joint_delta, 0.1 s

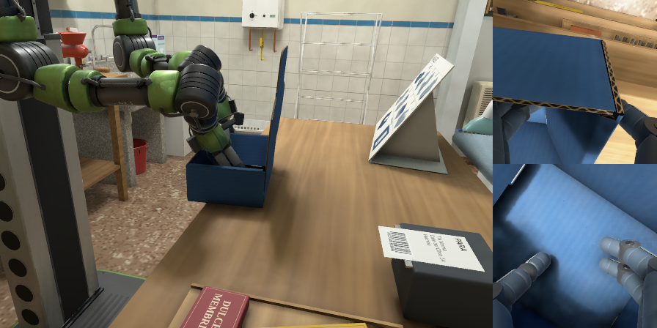R joints -4 3 90 43 -99 45, 507 -82 883, 35 26 -90, 69 -72 7, 50, tips 0 -34 146, 12 33 147, -12 33 147. L joints -36 4 92 -39 -108 -51, 466 48 891, 28 -2 -96, -10 99 -5, 51, tips 0 30 146, 12 -40 147, -12 -36 147. Torso joints 740. Base. Camera 715 -779 1206, -23 90 -37, 97 25 3

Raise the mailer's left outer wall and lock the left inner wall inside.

R498502479495512492509t500494501i500500500m500507501 L495507482477491497495t500495500i500501500m500500500 T499 B500500500
